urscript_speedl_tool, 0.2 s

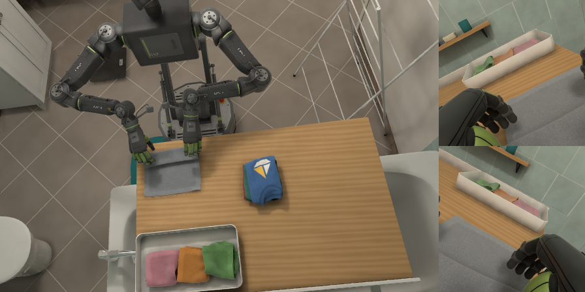R -435 1326 514, 26 94 -21, 13 -25 -96, 51, tips 15 14 124, 21 79 125, 4 80 125, -12 80 122, -28 82 109. L -283 1324 538, -20 94 -26, -13 24 96, 50, tips 15 -14 124, 21 -79 125, 4 -79 125, -12 -80 121, -28 -81 109. Base. Camera 2248, -10 92 38, 99 11 0

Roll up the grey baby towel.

speedl(in_tool([-0.004, -0.049, 0.023, -0.41, 0.00, -0.10]), a=5) # right
rq_move(121) # right
set_thumb([0.000, 0.000, 0.000]) # right
set_index([0.000, 0.000, 0.000]) # right
set_middle([0.000, 0.000, 0.000]) # right
set_ring([0.000, 0.000, 0.000]) # right
set_little([0.000, 0.000, 0.000]) # right
speedl(in_tool([-0.005, 0.047, 0.020, 0.40, 0.02, 0.09]), a=5) # left
rq_move(121) # left
set_thumb([0.000, 0.000, 0.000]) # left
set_index([0.000, 0.000, 0.000]) # left
set_middle([0.000, 0.000, 0.000]) # left
set_ring([0.000, 0.000, 0.000]) # left
set_little([0.000, 0.000, 0.000]) # left
set_base([0.000, 0.000, 0.00])
